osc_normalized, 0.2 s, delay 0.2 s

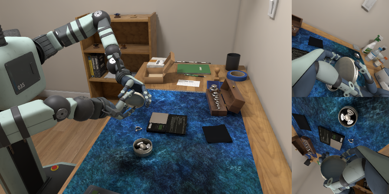R 565 -27 184, 52 83 19, -6 26 -96, 47, tips 13 -1 105, 13 79 105, 5 38 53, -9 36 47. L 570 -18 189, 13 -96 -25, -94 -20 26, 81, tips 13 11 103, 18 -86 105, 4 -90 105, -11 -90 103. Camera 771 -644 562, -22 84 -49, 97 22 -5

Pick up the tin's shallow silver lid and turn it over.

[0.000, 0.000, 0.000, 0.000, 0.000, 0.000, 0.21, 0.000, 0.000, 0.000, 0.000, 0.000, 0.000, 0.000, 0.000, 0.000, 0.000, 0.000, 0.000, 0.000, 0.000, 0.000, 0.000, 0.000, 0.000, -0.62, 0.001, -0.047, -0.001, 0.000, 0.040, 0.001, 0.000, 0.045, 0.000, 0.000, 0.046, -0.006]
